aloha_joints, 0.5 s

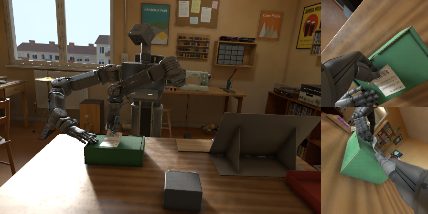R joints 62 59 -84 88 142 -36 -82, 540 -182 36, 15 38 -91, 33 85 41, 24, tips 47 87 63, 22 119 84, 3 128 87, -14 121 82, -34 104 71. L joints 108 -1 -117 98 84 -64 -70, 488 -60 106, 82 11 -56, 54 13 83, 0, tips 13 -35 104, 17 -43 106, 3 -45 105, -11 -39 102, -23 -40 91. Torso joints 655. Base. Camera 1441 236 494, -96 -8 -25, -10 99 6
[1.887, -0.025, -2.045, 1.705, 1.474, -1.117, -1.216, 0.00, 0.013, -0.035, 0.104, 0.017, -0.043, 0.106, 0.003, -0.045, 0.105, -0.011, -0.039, 0.102, -0.023, -0.040, 0.091, 1.087, 1.021, -1.459, 1.533, 2.479, -0.630, -1.428, 0.30, 0.047, 0.087, 0.063, 0.022, 0.119, 0.084, 0.003, 0.128, 0.087, -0.014, 0.121, 0.082, -0.034, 0.104, 0.071, 0.655, 0.000, 0.000, 0.000]

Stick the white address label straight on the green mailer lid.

[1.882, 0.021, -1.982, 1.612, 1.609, -1.153, -1.400, 0.00, 0.015, -0.045, 0.101, 0.017, -0.038, 0.103, 0.003, -0.043, 0.104, -0.011, -0.039, 0.102, -0.023, -0.040, 0.091, 1.088, 1.016, -1.463, 1.528, 2.472, -0.628, -1.422, 0.29, 0.047, 0.087, 0.063, 0.023, 0.121, 0.080, 0.003, 0.129, 0.085, -0.014, 0.121, 0.082, -0.034, 0.104, 0.071, 0.655, 0.000, 0.000, 0.000]
